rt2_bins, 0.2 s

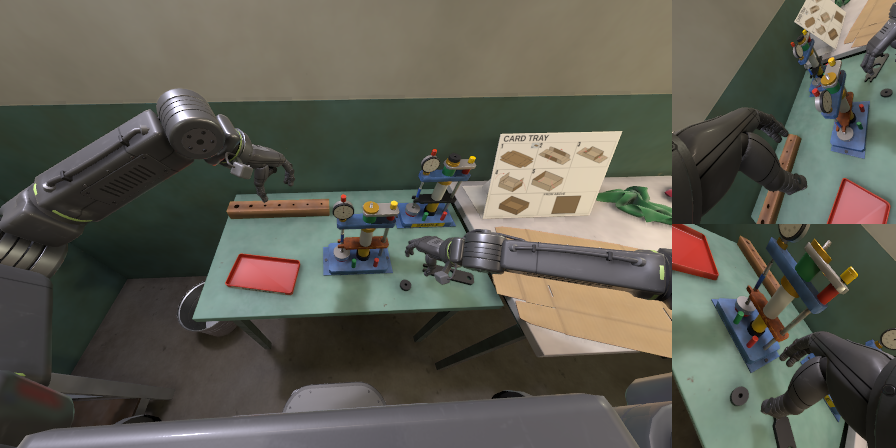R 428 -245 152, 0 0 -100, 91 41 1, 56, tips 12 5 105, 20 73 105, 5 73 106, -8 34 55, -18 33 50. L 507 105 363, 0 0 -100, -76 65 0, 56, tips 13 -5 105, 20 -73 105, 5 -73 105, -8 -33 55, -18 -33 50. Base. Head -3 50. Camera 130 -5 689, 64 -3 -77, -5 -100 0

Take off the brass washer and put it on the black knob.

0 128 128 164 128 128 128 77 128 128 128 128 128 128 128 128 128 128 128 128 128 128 128 128 128 128 128 128 128 79 128 128 128 128 128 128 128 128 128 128 128 128 128 128 128 128 128 128 128 128
